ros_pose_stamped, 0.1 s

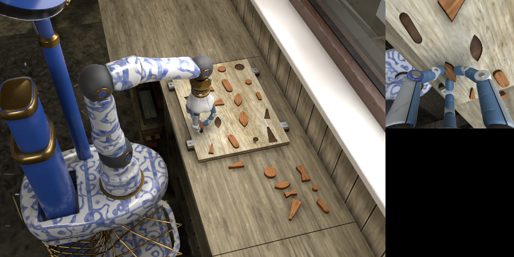R 358 41 843, 0 0 -100, 48 -88 0, 21, tips 0 -19 146, 15 9 145, -17 9 146. Base. Camera 90 -921 1943, 16 64 -75, 97 -25 0
pose: {position: {x: 0.3576, y: 0.0410, z: 0.8427}, orientation: {x: -0.969, y: -0.248, z: 0.001, w: 0.000}}
gripper: {position: 0.0210}
thumb: {thumb_x: 0.0000, thumb_y: -0.0188, thumb_z: 0.1464}
index: {index_x: 0.0148, index_y: 0.0090, index_z: 0.1454}
middle: {middle_x: -0.0170, middle_y: 0.0093, middle_z: 0.1459}
base: {forward: 0.0000, left: 0.0000, turn_left: 0.000}

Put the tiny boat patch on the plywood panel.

pose: {position: {x: 0.3570, y: 0.0401, z: 0.8365}, orientation: {x: -0.966, y: -0.256, z: 0.013, w: 0.006}}
gripper: {position: 0.0066}
thumb: {thumb_x: 0.0000, thumb_y: -0.0171, thumb_z: 0.1457}
index: {index_x: 0.0090, index_y: 0.0069, index_z: 0.1427}
middle: {middle_x: -0.0128, middle_y: 0.0086, middle_z: 0.1447}
base: {forward: 0.0002, left: 0.0000, turn_left: 0.000}
